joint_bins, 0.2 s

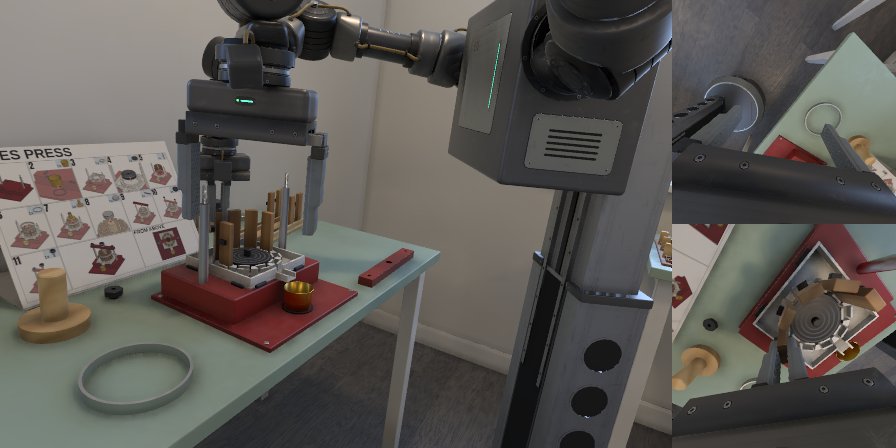R joints 99 0 -121 72 -62 18 49, 583 -56 929, 0 0 -100, -90 -43 0, 11. L joints 128 52 -128 124 -72 15 -120, 430 371 1056, 0 0 -100, 99 -11 0, 110. Torso joints 776. Base. Camera 339 797 1174, 1 -96 -27, -100 -4 9

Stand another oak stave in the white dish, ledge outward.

124 127 127 125 130 127 127 0 128 128 128 128 128 128 128 255 128 128 128 128
